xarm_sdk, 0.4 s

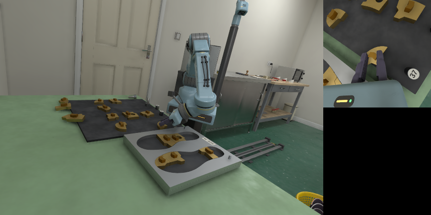R 633 -3 36, 5 -76 -65, -100 -7 0, 21. Camera 1356 172 336, -92 -25 -31, -31 94 17
arm.set_servo_cartesian([633.3, -2.8, 35.9, -179.7, -49.6, -86.4])
arm.set_gripper_position(246)

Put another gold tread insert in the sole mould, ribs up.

arm.set_servo_cartesian([670.0, -2.9, 80.0, -179.7, -49.6, -77.6])
arm.set_gripper_position(0)
